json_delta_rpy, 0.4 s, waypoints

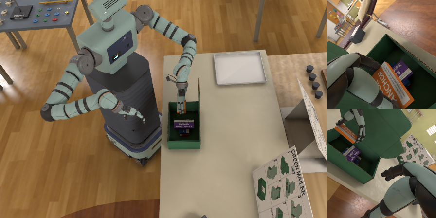R 440 -262 224, 6 3 -100, 88 47 7, 81, tips 13 -10 103, 18 89 104, 3 90 105. L 529 -5 126, 0 -1 -100, -64 77 -1, 81, tips 13 11 103, 17 -82 106, 3 -83 105. Base. Camera 1245 -748 1519, -45 39 -80, 75 65 -11

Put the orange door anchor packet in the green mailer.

{"right": {"position": {"x": 0.0, "y": -0.2, "z": -0.1}, "rotation": {"roll": 0.1, "pitch": 0.0, "yaw": 0.0}, "thumb": {"thumb_x": 0.0, "thumb_y": -0.1, "thumb_z": 0.0}, "index": {"index_x": 0.0, "index_y": 0.0, "index_z": 0.2}, "middle": {"middle_x": 0.3, "middle_y": 0.9, "middle_z": 0.4}}, "left": {"position": {"x": 46.8, "y": -41.7, "z": -51.8}, "rotation": {"roll": -0.5, "pitch": -0.5, "yaw": -0.5}, "grip": 0.82, "thumb": {"thumb_x": 0.0, "thumb_y": -25.0, "thumb_z": 4.0}, "index": {"index_x": -0.4, "index_y": 15.7, "index_z": 1.8}, "middle": {"middle_x": 0.2, "middle_y": 11.7, "middle_z": -0.1}}}
